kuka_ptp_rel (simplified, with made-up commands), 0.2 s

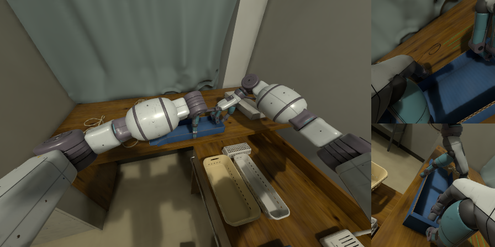R joints 86 48 -47 77 106 -87 -71, 773 -306 145, 0 11 -99, -4 99 11, 12, tips 21 45 151, 30 76 153, 6 79 153. L joints 99 16 -77 98 35 -93 79, 757 -123 133, 0 -1 -100, -100 -8 0, 119, tips 21 15 151, 30 -131 153, 6 -127 155. Torso joints 409. Base. Head -9 40. Camera 228 -12 611, 76 -11 -64, -15 -99 0

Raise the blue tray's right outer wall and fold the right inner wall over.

R: PTP_REL {A1 1.94, A2 -0.92, A3 -2.62, A4 1.20, A5 -4.93, A6 -1.66, A7 0.62}
R: GRIP(0.0)
R: SET_thumb({thumb_x -0.8, thumb_y 1.1, thumb_z -0.6})
R: SET_index({index_x 0.0, index_y -2.1, index_z -0.6})
R: SET_middle({middle_x 0.0, middle_y -1.7, middle_z 0.0})
L: GRIP(108.2)
